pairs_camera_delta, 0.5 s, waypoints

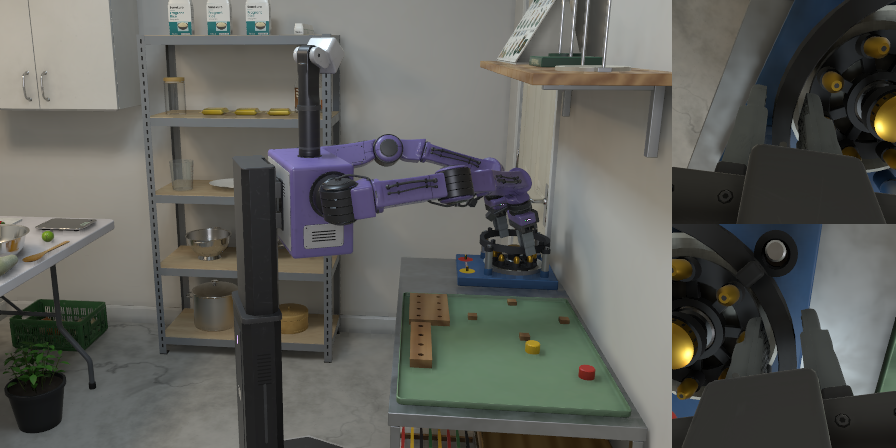R 573 76 2032, 26 93 27, 15 24 -96, 27. L 542 26 2222, 24 93 28, 15 25 -96, 27. Base. Camera 705, 0 -97 -25

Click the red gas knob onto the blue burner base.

R: position x=+0 y=-27 z=-15 rotation rx=+0.0 ry=+0.4 rz=+0.2 | L: position x=-4 y=-30 z=-6 rotation rx=-0.1 ry=+0.0 rz=+0.1 | base forward=+0 left=+0 turn_left=+0.0
